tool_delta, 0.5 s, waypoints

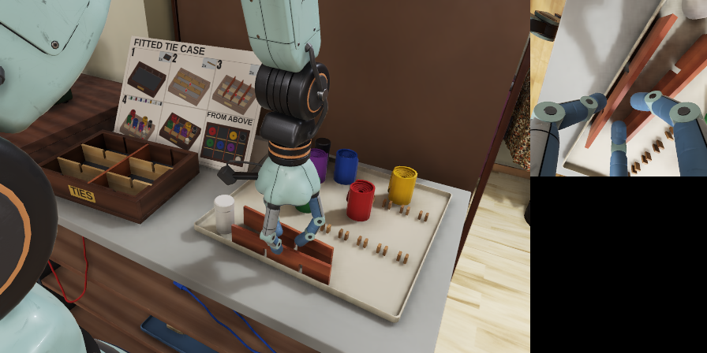R 37 426 494, 0 100 0, 53 0 85, 30, tips 0 -23 147, 20 12 147, -20 12 147. Base. Camera 488, 1 53 85, 100 -1 0

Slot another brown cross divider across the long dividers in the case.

R500500518500500500499t500500500i500500500m500500500 B500500500
